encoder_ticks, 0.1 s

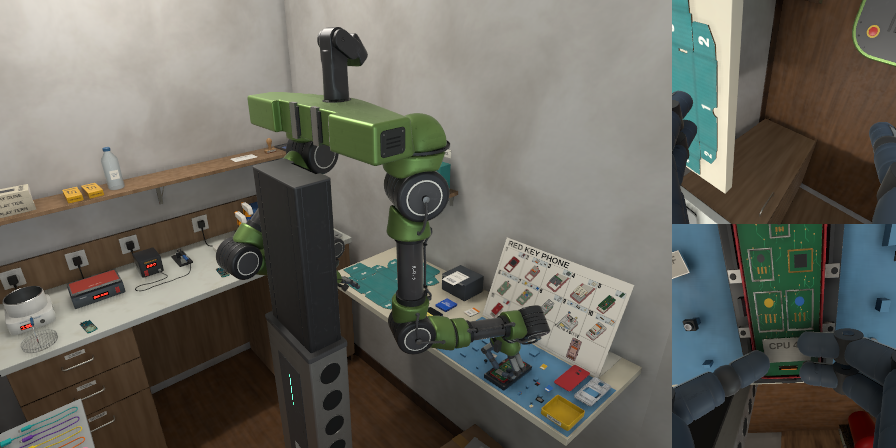R joints 24 -7 95 37 -107 67, 382 -284 928, 0 1 -100, 7 -100 -1, 19, tips 0 -18 129, 12 17 131, -12 18 131. L joints 8 -56 137 0 -94 0, 160 232 1011, 45 6 -89, -88 -13 -45, 126, tips 0 75 145, 12 -74 147, -12 -74 147. Torso joints 831. Base. Camera -588 -930 1931, 49 77 -41, 83 -56 -6
2321,1972,3132,2470,836,2813,19,0,-18,129,12,17,131,-12,18,131,2137,1410,3609,2048,976,2051,126,0,75,145,12,-74,147,-12,-74,147,831,0,0,2048

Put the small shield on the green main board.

2277,1981,3138,2408,777,2657,15,0,-16,128,12,16,130,-12,16,130,2132,1411,3608,2049,977,2056,126,0,75,145,12,-74,147,-12,-74,147,831,0,0,2048
